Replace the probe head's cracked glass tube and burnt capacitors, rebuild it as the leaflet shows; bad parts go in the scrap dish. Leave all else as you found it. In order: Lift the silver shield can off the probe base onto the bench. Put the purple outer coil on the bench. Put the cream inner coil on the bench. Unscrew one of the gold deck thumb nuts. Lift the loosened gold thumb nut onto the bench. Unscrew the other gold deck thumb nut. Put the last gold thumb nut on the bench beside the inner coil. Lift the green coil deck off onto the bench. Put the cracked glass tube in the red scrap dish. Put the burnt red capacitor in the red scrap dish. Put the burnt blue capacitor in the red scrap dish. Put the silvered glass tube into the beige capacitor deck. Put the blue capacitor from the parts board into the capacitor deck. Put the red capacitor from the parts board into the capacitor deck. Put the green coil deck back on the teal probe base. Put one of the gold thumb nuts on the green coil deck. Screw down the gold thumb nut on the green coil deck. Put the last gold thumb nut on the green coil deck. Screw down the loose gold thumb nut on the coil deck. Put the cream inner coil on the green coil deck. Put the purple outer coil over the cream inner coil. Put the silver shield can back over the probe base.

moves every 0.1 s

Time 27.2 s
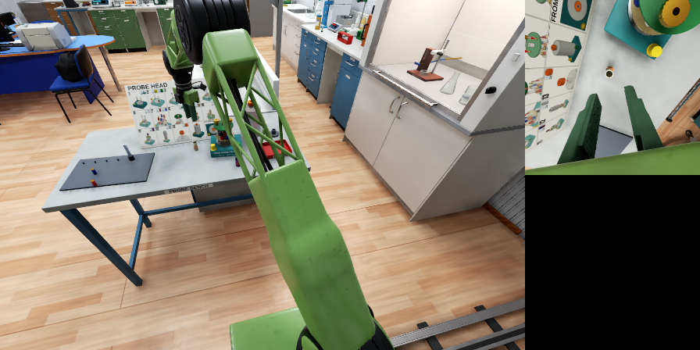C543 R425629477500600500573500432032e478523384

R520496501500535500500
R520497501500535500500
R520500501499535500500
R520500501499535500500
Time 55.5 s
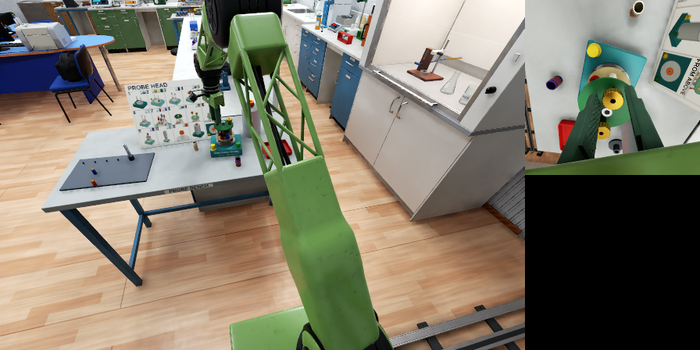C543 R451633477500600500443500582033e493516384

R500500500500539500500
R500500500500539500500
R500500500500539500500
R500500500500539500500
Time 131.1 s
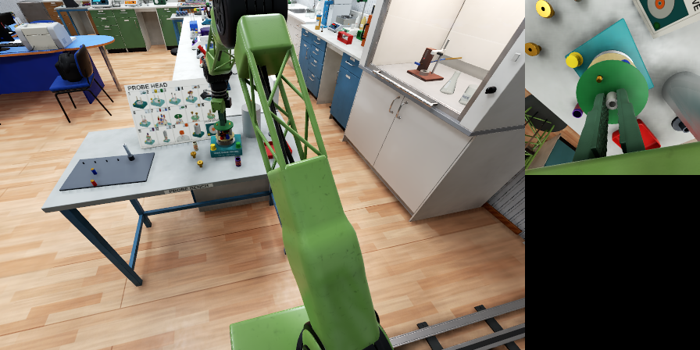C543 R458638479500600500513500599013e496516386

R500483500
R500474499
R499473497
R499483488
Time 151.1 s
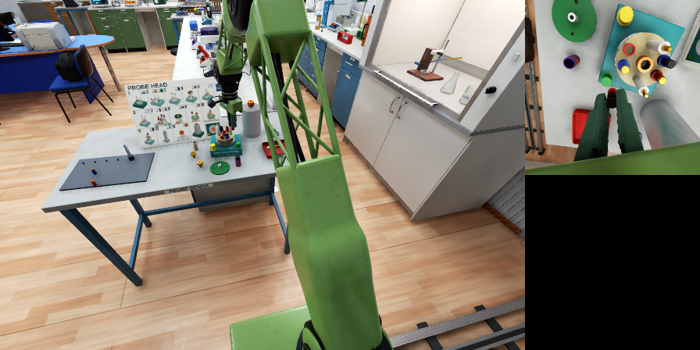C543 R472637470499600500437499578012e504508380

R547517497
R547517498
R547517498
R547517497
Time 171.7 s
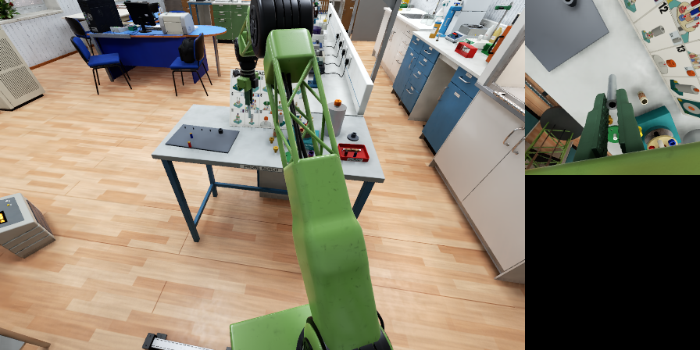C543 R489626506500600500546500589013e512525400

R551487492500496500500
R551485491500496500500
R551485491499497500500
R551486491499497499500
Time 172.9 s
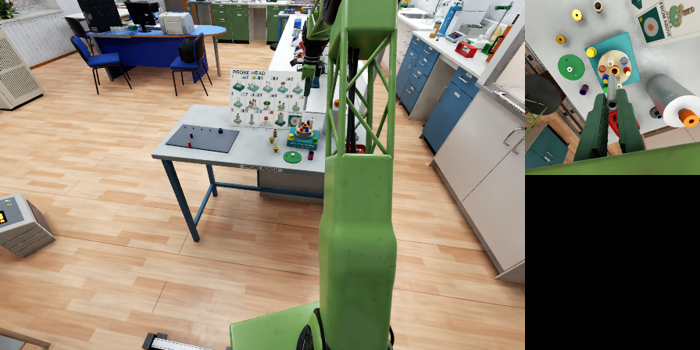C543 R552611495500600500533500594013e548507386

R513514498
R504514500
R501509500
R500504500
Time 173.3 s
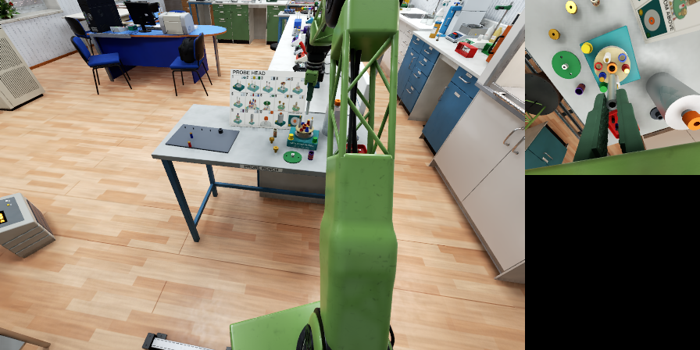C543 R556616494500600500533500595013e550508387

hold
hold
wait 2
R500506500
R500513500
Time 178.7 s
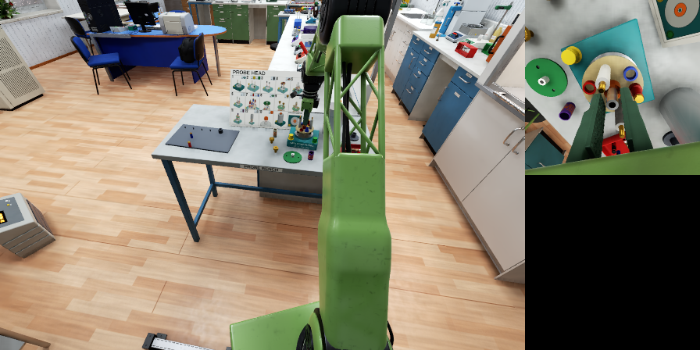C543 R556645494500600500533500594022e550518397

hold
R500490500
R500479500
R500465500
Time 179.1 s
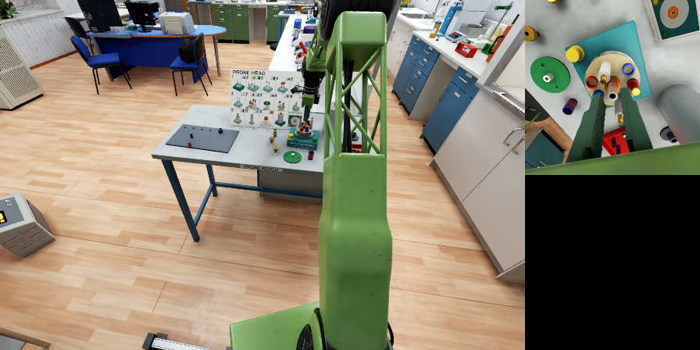C543 R556639494500600500533500594022e550516396

R497458500
R487463500
R475476501499501500500
R462495503499502500500
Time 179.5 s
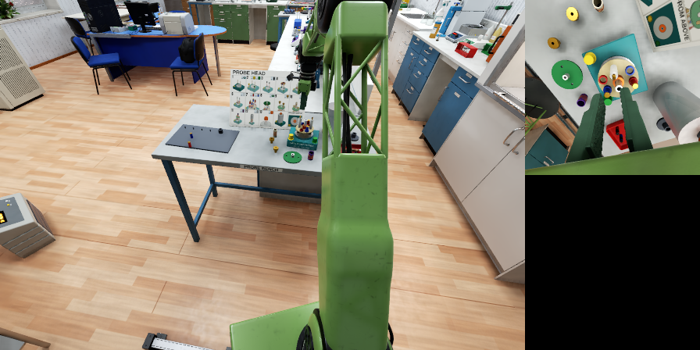C543 R548625495500600500534500594022e547511391

R453505503500502500500
R449509503500503500500
R449511503500503500500
R449511503500502500500
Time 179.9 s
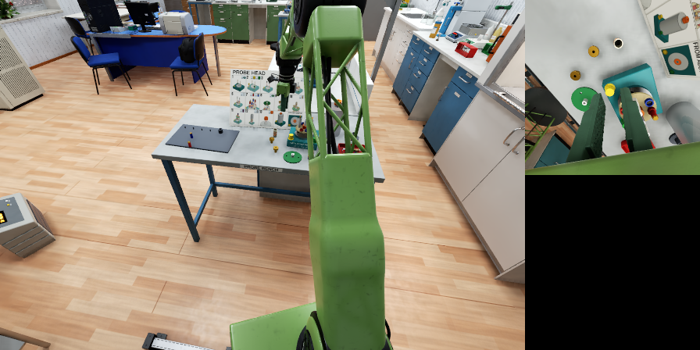C543 R525629496501600500537500593022e535514393

R449510503500502501500
R449510503500503501500
R449510502
R449510502500502500500
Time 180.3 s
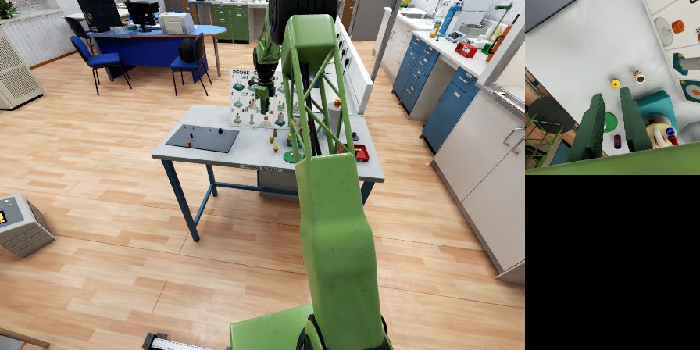C543 R505633497500600500540500592022e523518395

R449510503500503500500
R449510503
R449511503501502500500
R450511503500503500500
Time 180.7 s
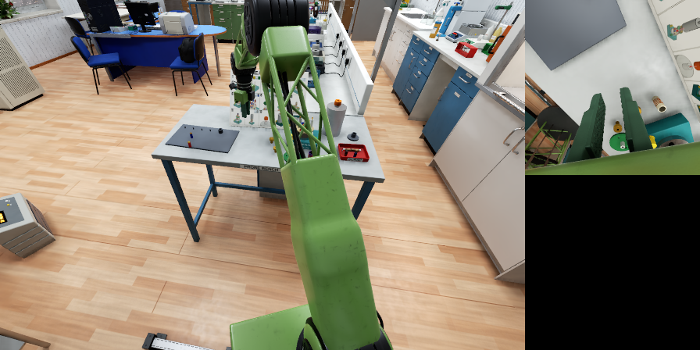C543 R480638498501600500544500590022e510524398

R449509503500503501500
R449510503500502501500
R449510502500502500500
R449511503500503500500
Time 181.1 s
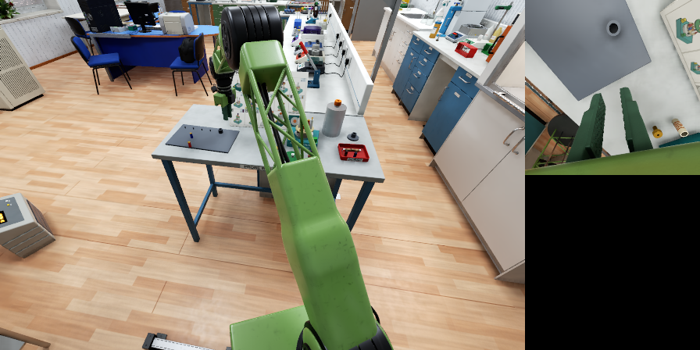C543 R457643499500600500548500588022e496532400

R449510503
R450510503501502501500
R449510503501503501500
R449510503500503500500
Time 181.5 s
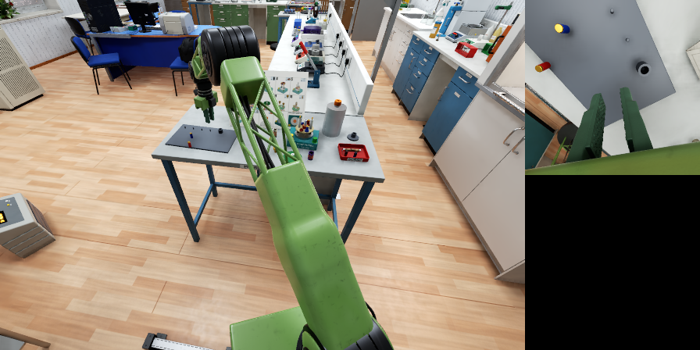C543 R435647501500600500551500586022e483542402

R449510503500503500500
R451510502
R456509502500502500500
R466507502
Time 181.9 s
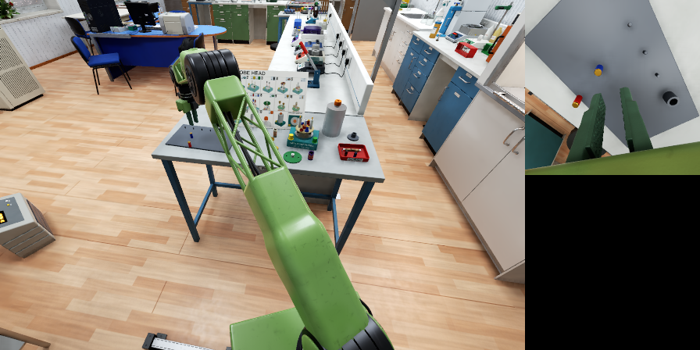C543 R414651502501600500554500584022e470555405

R476506502500501501500
R486503501
R492501501
R496501500
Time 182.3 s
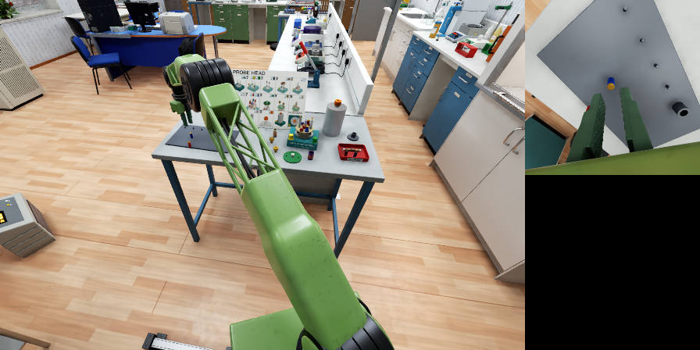C543 R408652502500600500555500584022e465561405

hold
R500500500
hold
hold
hold
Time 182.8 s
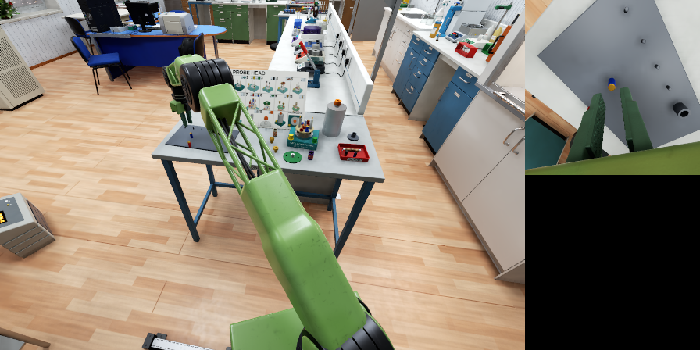C543 R408652502500600500555500584022e465561405

R501508499
R502516497
R502523496
R503525496
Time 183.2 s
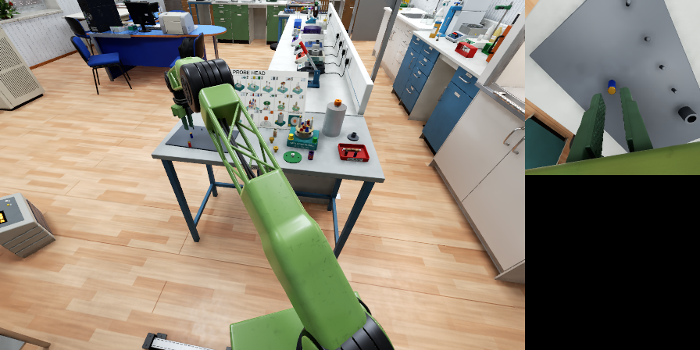C543 R409658501500600500555500584022e465562406

R502522497
R501517499
R500511500
R500507500
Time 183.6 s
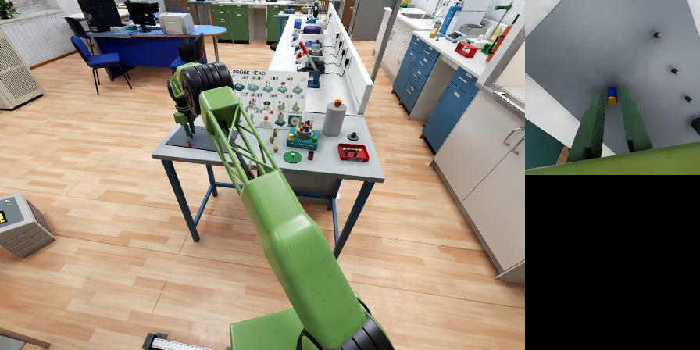C543 R409666500500600500555500584022e464564407

hold
hold
R500500500500501500487
hold
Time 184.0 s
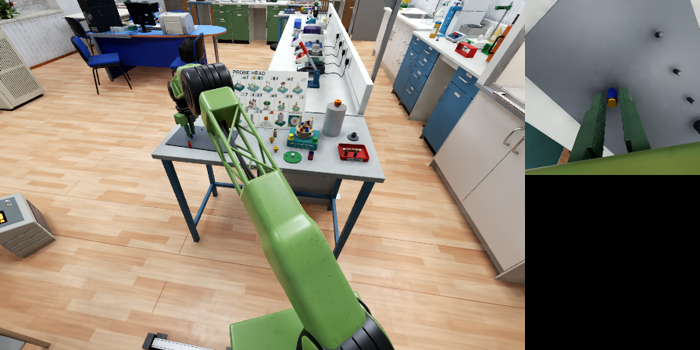C543 R409667500500600500555500583014e464564407

hold
hold
hold
hold
R500490500
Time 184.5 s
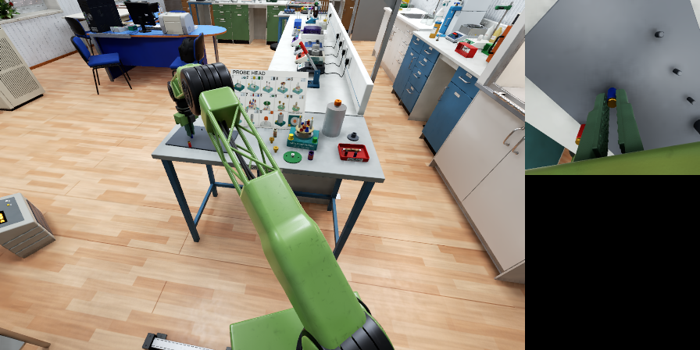C543 R409667500500600500555500583012e464564407

R503480500
R516472500
R531472501500501500500
R543476501500502500500
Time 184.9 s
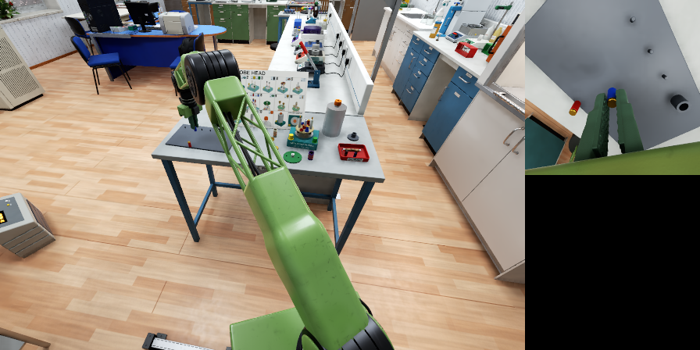C543 R419655501499600500556500583012e470555405

R549483500500503500500
R552487500500503499500
R552487501500502499500
R552487501499502500500
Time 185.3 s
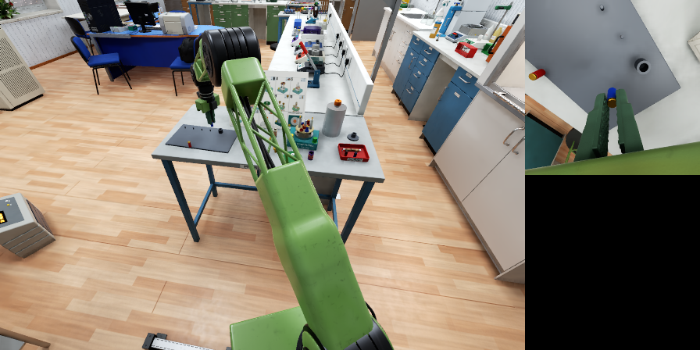C543 R441649501500600500559500581012e483542403

R552487501499503500500
R552487501500503500500
R551487500500502499500
R552488501500502499500
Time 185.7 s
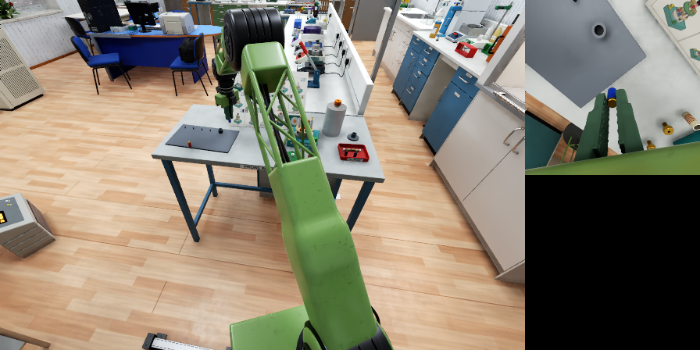C543 R465643501500600500562500578012e497533402

R551488501500503500500
R552487501500503500500
R552487500500503500500
R552487500
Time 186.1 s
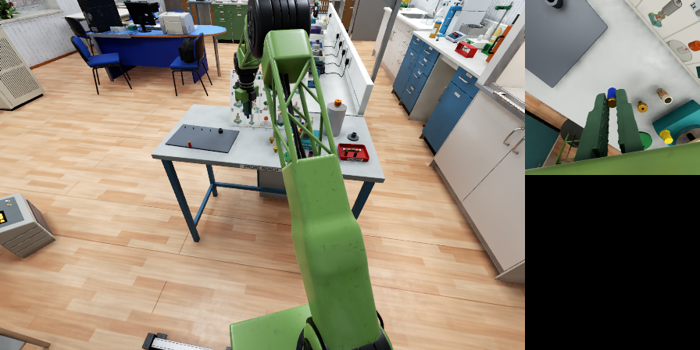C543 R488638501499600500566500575012e511526400

R552487501500502499500
R551487501500503499500
R551488501499503500500
R552487500500503500500
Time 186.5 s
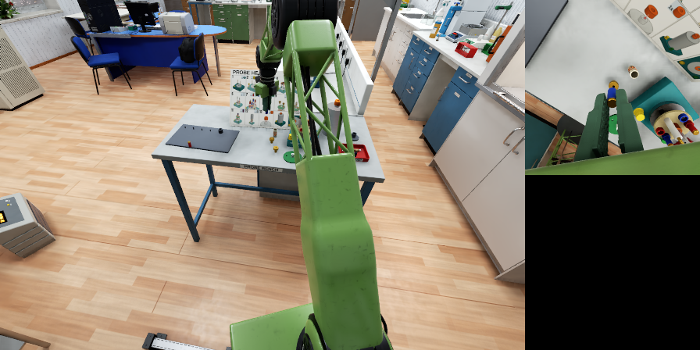C543 R511632502500600500569500573012e524521398

R552488501
R551487501500502499500
R552487501500503500500
R552487501500503500500
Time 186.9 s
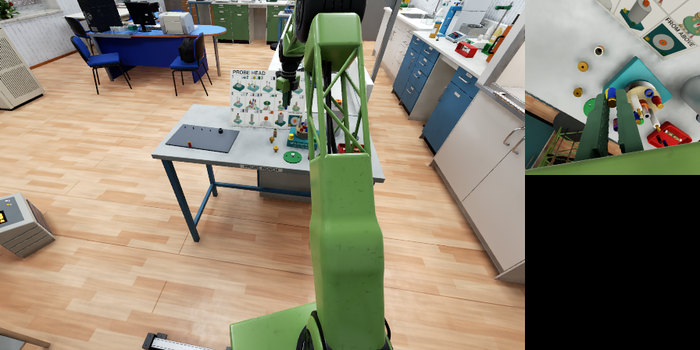C543 R531627502500600500571500570012e537517396

R551488500500503500500
R545493500
R538499501500502499500
R524509501
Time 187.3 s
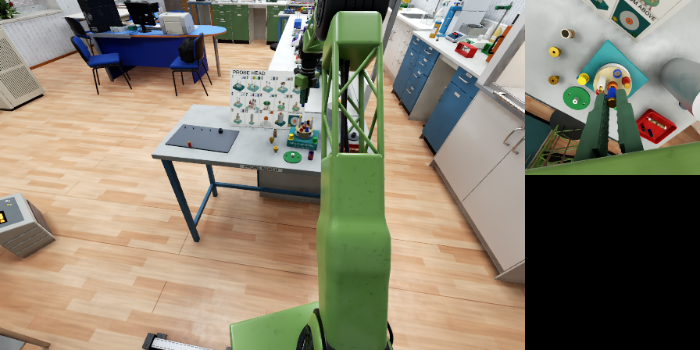C543 R552624502500600500574500567012e548516395

R511516500
R504514500
R502508500
R500503500
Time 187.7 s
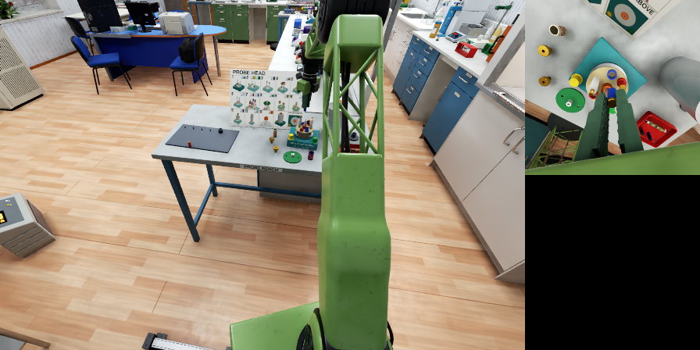C543 R554630502500600500574500567012e549518397

hold
hold
R500500500
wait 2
R500507500
R500515500
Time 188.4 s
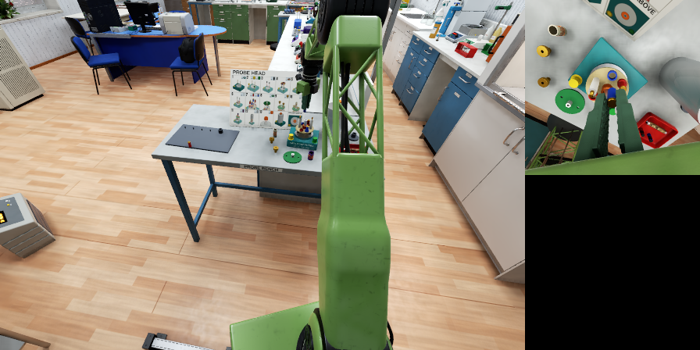C543 R554632502500600500574500567012e549518398

R500523500
R500526500
R500523500
R500517500
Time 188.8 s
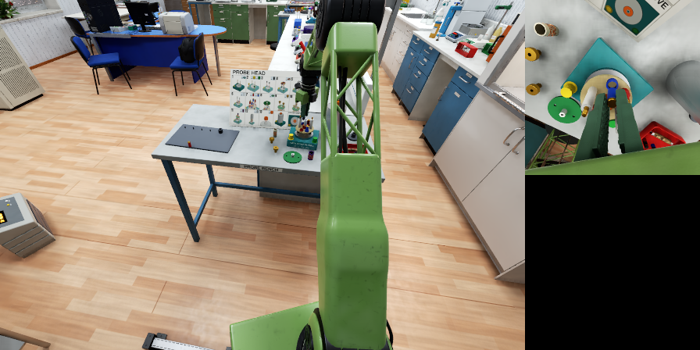C543 R554642502500600500574500567012e550522401

R500509499
R500505500
hold
hold
R500500500
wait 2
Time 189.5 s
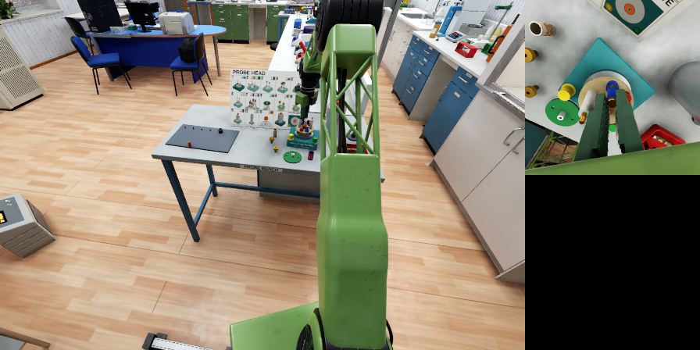C543 R554644502500600500574500567012e550523402

hold
R500501500
R500503500
R500504500
R500504500
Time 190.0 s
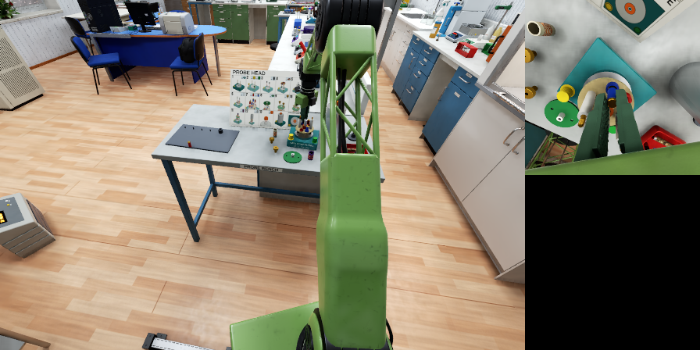C543 R554645502500600500574500567012e550524402

R500505500
R500505500
R500505500
R500504500
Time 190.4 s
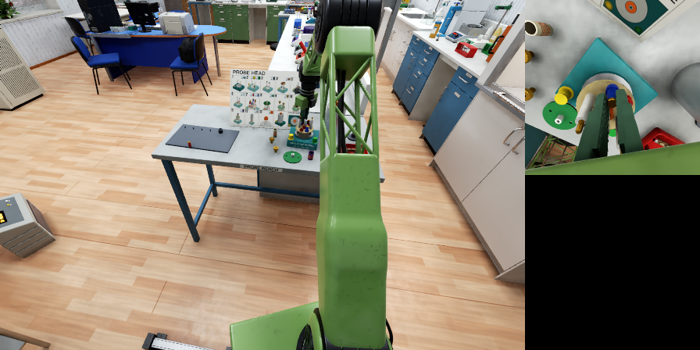C543 R554647502500600500574500567012e550525403

R500503500
hold
hold
R500501500500500500510
R500501500500500500508
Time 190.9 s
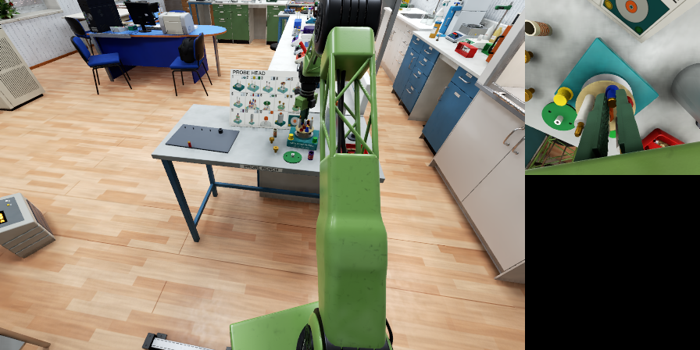C543 R554648502500600500574500567012e550525403

R500500500
hold
hold
hold
R500491500
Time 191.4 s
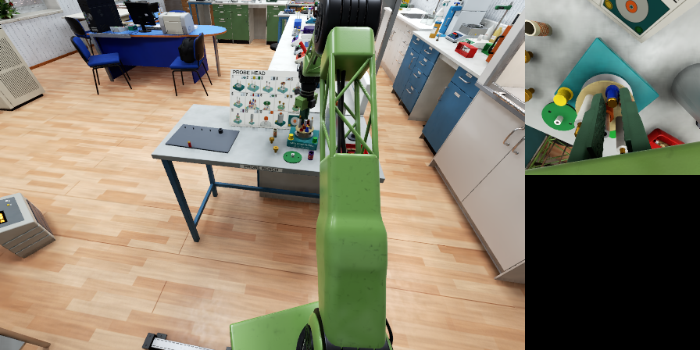C543 R554648502500600500574500567020e550525403

R500479500
R500464500
R499455500
R493457498500499500500
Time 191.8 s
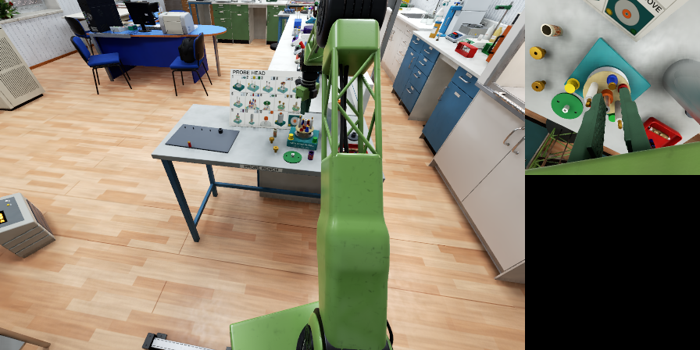C543 R554637502500600500574500567020e549519398

R483468498500498500500
R468486496499496500500
R456501494499495500500
R450509493500494500500
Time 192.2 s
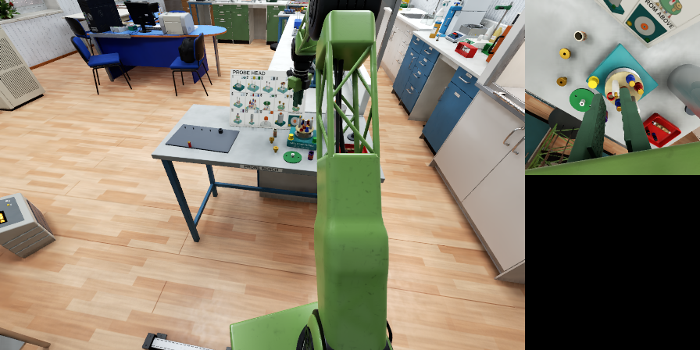C543 R541626501500600500570500571020e542516395

R449510493500494500500
R449510493500494501500
R450511493500494501500
R450510493500494500500
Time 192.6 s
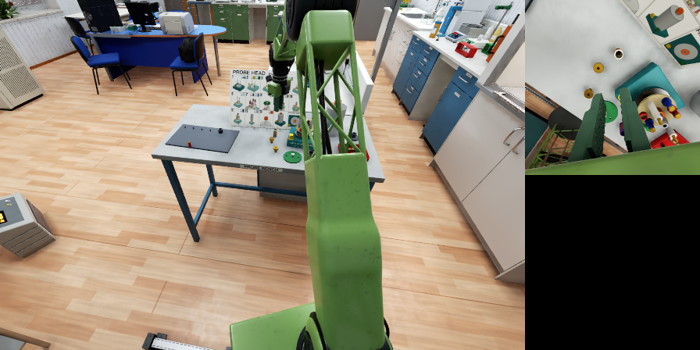C543 R521630498500600500564500577020e530516394

R449510493500494500500
R449511493500494500500
R450510493500495500500
R449510493500495500500
